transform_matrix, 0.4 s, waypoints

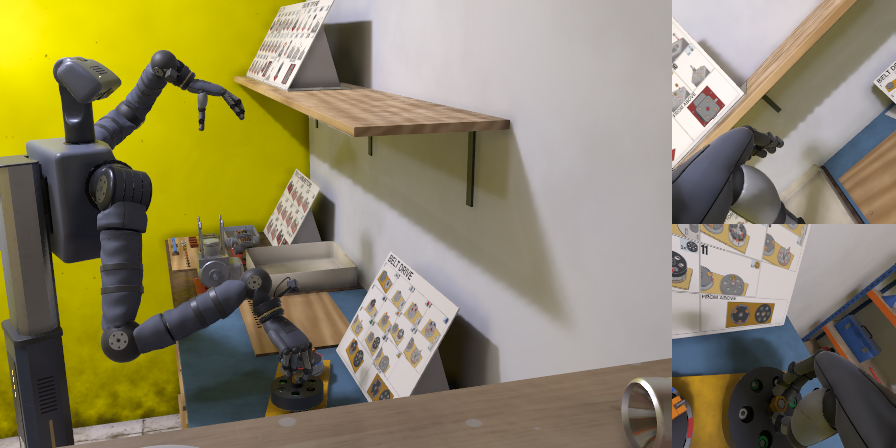R 309 -554 878, 0 0 -100, 24 -97 0, 15, tips 11 32 123, 24 62 124, 6 61 124, -10 41 58, -22 40 53. L 472 71 1372, 25 -6 -97, -85 46 -24, 96, tips 15 12 123, 21 -106 124, 4 -106 125, -13 -107 122, -28 -104 102. Camera -461 -1789 1609, 56 79 -26, 81 -58 -1
right matrix: 0.971 0.239 -0.004 0.309 0.239 -0.971 0.002 -0.554 -0.003 -0.003 -1.000 0.878; gripper: 0.015; thumb: 0.011 0.032 0.123; index: 0.024 0.062 0.124; middle: 0.006 0.061 0.124; ring: -0.010 0.041 0.058; little: -0.022 0.040 0.053
left matrix: -0.459 -0.854 0.246 0.472 -0.886 0.460 -0.055 0.071 -0.066 -0.243 -0.968 1.372; gripper: 0.096; thumb: 0.015 0.012 0.123; index: 0.021 -0.106 0.124; middle: 0.004 -0.106 0.125; ring: -0.013 -0.107 0.122; little: -0.028 -0.104 0.102

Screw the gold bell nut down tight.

right matrix: 0.604 0.797 0.000 0.309 0.797 -0.604 -0.005 -0.554 -0.004 0.003 -1.000 0.879; gripper: 0.019; thumb: 0.012 0.030 0.123; index: 0.024 0.064 0.124; middle: 0.006 0.063 0.124; little: -0.021 0.040 0.053
left matrix: -0.460 -0.853 0.247 0.470 -0.886 0.461 -0.056 0.071 -0.066 -0.244 -0.967 1.373
